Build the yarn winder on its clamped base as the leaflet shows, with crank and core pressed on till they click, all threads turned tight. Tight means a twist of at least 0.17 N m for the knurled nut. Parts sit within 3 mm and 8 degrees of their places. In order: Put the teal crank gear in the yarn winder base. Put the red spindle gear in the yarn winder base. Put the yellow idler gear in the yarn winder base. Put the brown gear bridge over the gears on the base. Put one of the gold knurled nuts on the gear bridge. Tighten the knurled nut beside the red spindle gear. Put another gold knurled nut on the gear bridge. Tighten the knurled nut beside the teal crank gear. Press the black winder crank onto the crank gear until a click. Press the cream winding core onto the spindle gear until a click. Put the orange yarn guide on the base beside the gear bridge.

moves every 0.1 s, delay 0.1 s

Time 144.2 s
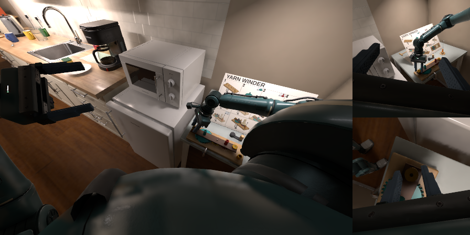C549 R523634348470595498493500600036e602565310 L446539310589506545540538416110e414595244 E472549

R500500500501500489500
R501501500501500487500
R501501500501500486500
R501500501501500487500
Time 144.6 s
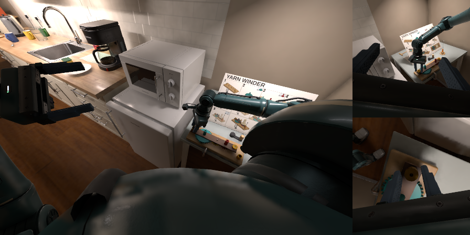C549 R524634347484599499492500600036e597567313 L446539310589506545540538416110e414595243 E472549

R501500500501500490500
R501500500501496494497
R501500500500486497500
R500500501499473499500
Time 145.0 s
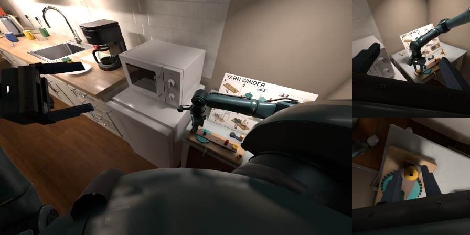C549 R524634348499600500490500600035e592570316 L446539310589506545540538416110e414595243 E472549

R500500500499459500500
R500500500499451500500
R500500500500447500500
R500500500499447500500
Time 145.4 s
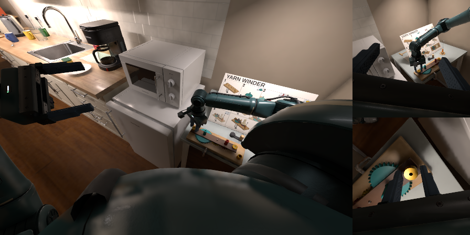C549 R524634348500600500439500579033e592569317 L446539310589506545540538416110e414595243 E472549

R500500500499447500500e500492504
R500500500499447500500
R500500500499446499500
R500500500499446499500
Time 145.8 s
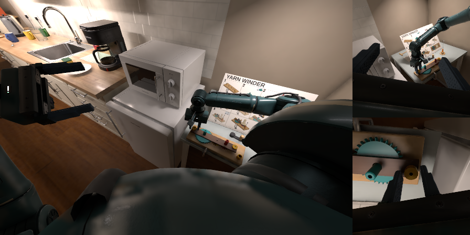C549 R524634348500600500401500512033e592566318 L446539310589506545540538416110e414595243 E472549

R500500500499447500500
R501500500499447500500
R500500500499447500500
R500500500499446500500
